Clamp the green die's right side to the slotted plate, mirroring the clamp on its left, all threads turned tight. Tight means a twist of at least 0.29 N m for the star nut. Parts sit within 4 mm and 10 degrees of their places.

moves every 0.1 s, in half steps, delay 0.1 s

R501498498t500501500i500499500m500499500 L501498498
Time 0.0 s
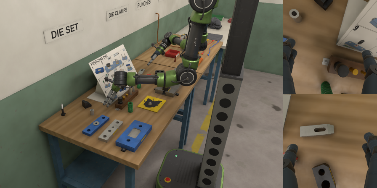C530 R523691721444582513526502597126t500425646i512574647m488574647e598632655 L457692575459588525526485595126t500575645i512426647m488426647e561633538

R507488492505504499500t500509500i500491500m500491500 L501488498499500502500
R513474482513510498500t500512500i500488500m500488500 L501474498499502506500
R529458462521514500500t500511500i500489500m500489500 L503452499497504512500
R549448440524514502500t500510499i500490499m500490499 L504434498496506519500
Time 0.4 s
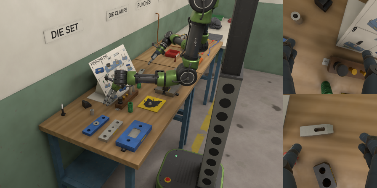C530 R525688719446581521531496595108t500436646i512562647m488562647e601633648 L457688575457587525527486595126t500575645i512426647m488426647e563633538

R566440427521506508500t500511500i500489500m500489500 L504416498496506523500
R575434423518498513500t500511500i500489500m500489500 L504406498495506525500
R576434429511492516500t500512500i500488500m500488500 L503406499495506525500
R571436437508488518500t500511500i500489500m500489500 L504416500496506523500
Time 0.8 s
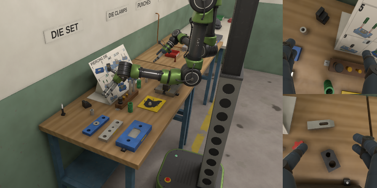C530 R537676706441575531532487594083t500449646i512549647m488549647e611632627 L458672574446580524532494594126t500575645i512426647m488426647e568633538

R561450452503488518500t500511500i500489500m500489500 L503434502496504519500
R546464465501490519500t500511500i500488500m500488500 L504452500497502517500
R529482478500492516500t500512500i500488500m500488500 L503470499497500512500
R516492489t500505499i500496499m500496499 L503484499
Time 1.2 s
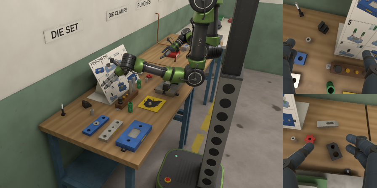C530 R545669699431567528528489595056t500463646i512536647m488536647e611629617 L458662574438575523534499594126t500575645i512426647m488426647e572633538

Rt500515497i500488498m500488498
Rt500504499i500497499m500497499
Rt500513498i500490499m500490499
Rt500496501i500502501m500502501
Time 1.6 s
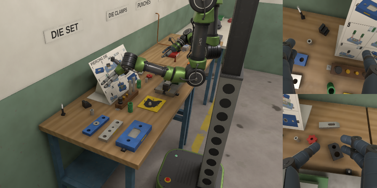C530 R546669699430566527527489596038t500473644i512528646m488528646e611629617 L458662575437574523534500594126t500575645i512426647m488426647e572633538

hold
hold
R503498499t500497501
R505498499
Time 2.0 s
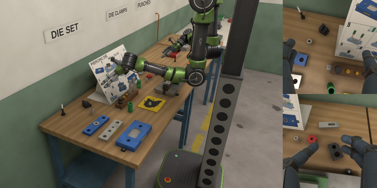C530 R546669699430566527527489596044t500469645i512530646m488530646e611629617 L458662574437574523534500594126t500575645i512426647m488426647e572633538

hold
R503500499
hold
hold
B499501501
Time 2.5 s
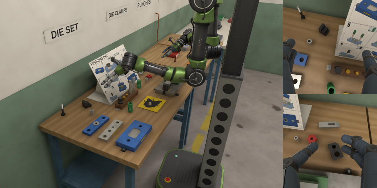C530 R546669699430566527527489596045t500468646i512530647m488530647e611629617 L458662574437574523534500594126t500575645i512426647m488426647e572633538

B496508510
B491519526
R502496492500500500500 B484532543
L503500483 B478541556
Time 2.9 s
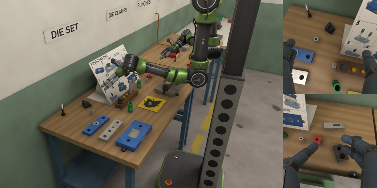C530 R539669688428566521520490597045t500468646i512530647m488530647e609629609 L460662558436574518527501596126t500575645i512426647m488426647e576633527

B474547564
B473549567
B474548564
B478541557
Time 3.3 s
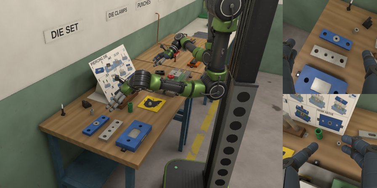C530 R525668647426566508501489599045t500468646i512530647m488530647e609629586 L473662504433574506508499600126t500575645i512426647m488426647e593633500

B483532545
B489520529
B496509513
B507502511
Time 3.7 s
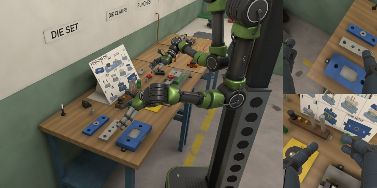C530 R522668628425566501491489599045t500468646i512530647m488530647e610630576 L483662481433574500499499600126t500575645i512426647m488426647e602633488

B520503523
B533506540
B543510554
B549512563
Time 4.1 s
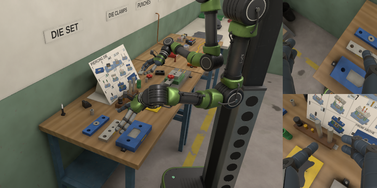C530 R500669617425566492481490598045t500468646i512530647m488530647e594629572 L478661467433574491488500599126t500575645i512426647m488426647e595633484

B552513566
B551513565
B546511559
B537508548
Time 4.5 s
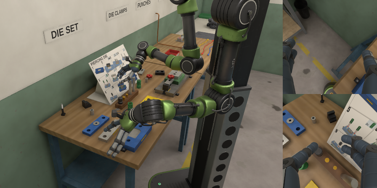C530 R465669585429567478462489592045t500468646i512530647m488530647e567629561 L472662433437575479469500595126t500575645i512426647m488426647e585633475

B526505534
B513503517
hold
hold
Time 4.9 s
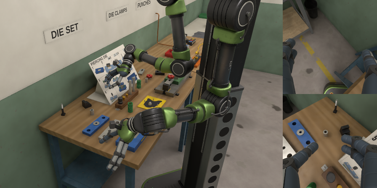C530 R456669574430567474456489589045t500468646i512530647m488530647e559629556 L473662422438574475463500593126t500575645i512426647m488426647e583633472

R504498505
L497500501
hold
hold
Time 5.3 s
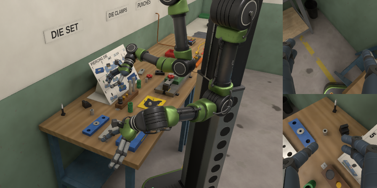C530 R457668575430566474457489589045t500468646i512530647m488530647e559629556 L473661423438574475463500593126t500575645i512426647m488426647e583633471

hold
hold
hold
hold
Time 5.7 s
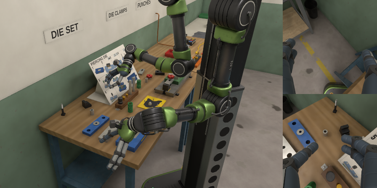C530 R457669575430566474457489589045t500468646i512530647m488530647e559629556 L473662423438574475463500593126t500575645i512426647m488426647e583633471

hold
R498498499514490504500
R494496494530476508500
R487500486543462514500
